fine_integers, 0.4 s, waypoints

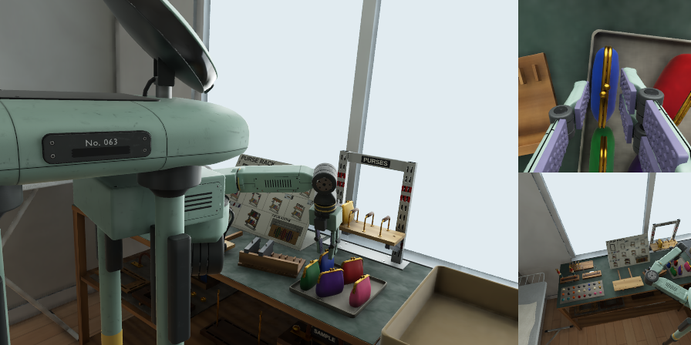R 731 68 866, 27 9 -96, 32 -95 0, 29. Base. Camera -165 -648 1354, 63 74 -23, 77 -64 6
73085,6799,86565,-30229,-4973,-4443,2913,0,0,0

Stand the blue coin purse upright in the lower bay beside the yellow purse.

73081,6783,86414,-30225,-4982,-4449,714,2,16,0
